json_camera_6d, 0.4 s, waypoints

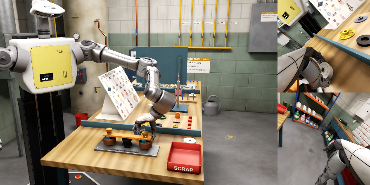R -470 153 768, 1 96 27, 69 19 -70, 104, tips 9 -10 133, 25 112 135, 7 113 135, -11 113 131. L 33 220 1183, 1 96 26, 89 11 -45, 52, tips 13 -16 133, 26 -83 135, 7 -85 135, -11 -47 60. Base. Camera 1324, -1 -96 -26
{"right": {"position": [-0.470, 0.153, 0.768], "rotation": [0.722, -0.191, 0.665, 0.692, 0.185, -0.698], "gripper": 0.104, "thumb": [0.009, -0.010, 0.133], "index": [0.025, 0.112, 0.135], "middle": [0.007, 0.113, 0.135], "ring": [-0.011, 0.113, 0.131]}, "left": {"position": [0.033, 0.220, 1.183], "rotation": [0.463, -0.239, 0.853, 0.886, 0.112, -0.450], "gripper": 0.052, "thumb": [0.013, -0.016, 0.133], "index": [0.026, -0.083, 0.135], "middle": [0.007, -0.085, 0.135], "ring": [-0.011, -0.047, 0.060]}, "base": [0.000, 0.000, 0.000]}

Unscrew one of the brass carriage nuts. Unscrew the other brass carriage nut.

{"right": {"position": [-0.470, 0.153, 0.768], "rotation": [0.722, -0.190, 0.665, 0.692, 0.184, -0.698], "gripper": 0.104, "thumb": [0.009, -0.010, 0.133], "index": [0.025, 0.112, 0.135], "middle": [0.007, 0.113, 0.135], "ring": [-0.011, 0.113, 0.131]}, "left": {"position": [0.033, 0.198, 1.178], "rotation": [0.463, -0.239, 0.854, 0.886, 0.111, -0.449], "gripper": 0.067, "thumb": [0.012, -0.009, 0.133], "index": [0.026, -0.092, 0.135], "middle": [0.007, -0.093, 0.135], "ring": [-0.011, -0.043, 0.068]}, "base": [0.000, 0.000, 0.000]}
